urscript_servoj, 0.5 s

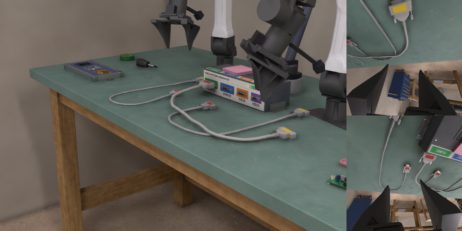R joints 30 1 96 66 87 -8, 325 -145 951, 23 20 -95, -61 79 1, 75. L joints -19 -9 112 55 67 -37, 345 350 932, 45 -27 -85, 40 91 -7, 75. Camera 1007 1278 1261, -40 -86 -33, -91 42 -1
servoj([0.5178, 0.0222, 1.6749, 1.1439, 1.5144, -0.1324]) # right
rq_move(0) # right
servoj([-0.3254, -0.1618, 1.9619, 0.9628, 1.1622, -0.6421]) # left
rq_move(0) # left

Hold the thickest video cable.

halt
